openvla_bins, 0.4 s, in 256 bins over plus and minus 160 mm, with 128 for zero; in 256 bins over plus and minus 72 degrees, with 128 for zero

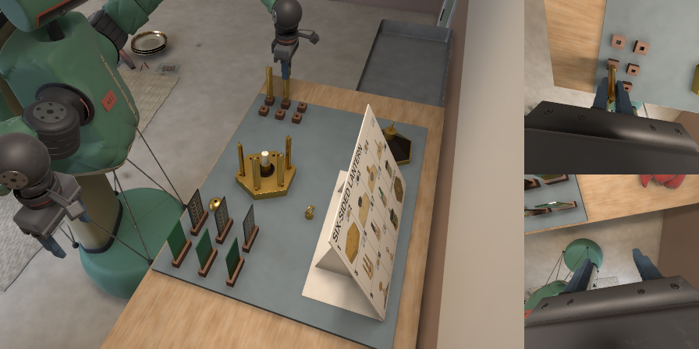R -370 116 773, 4 66 75, -29 73 -62, 72. L 80 -332 1313, 3 66 75, -36 71 -60, 13. Base. Camera 918, -3 -66 -75

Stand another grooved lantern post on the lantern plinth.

128 128 128 128 128 128 168 120 95 71 129 136 137 1 128 128 128
